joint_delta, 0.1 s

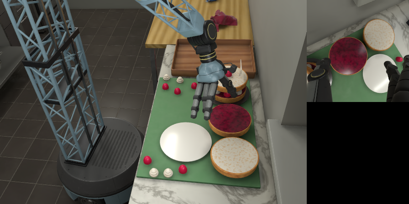R joints 49 81 44 100 57 -47 8, 745 -237 146, 32 -28 -91, -46 -88 11, 152, tips 0 -93 176, 30 125 157, 0 90 178, -30 125 157. Torso joints 906. Camera 791 -1129 955, -25 70 -67, 96 26 -8

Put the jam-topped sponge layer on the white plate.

R496543518472447496564500t500500500i500500500m500500500r500500500
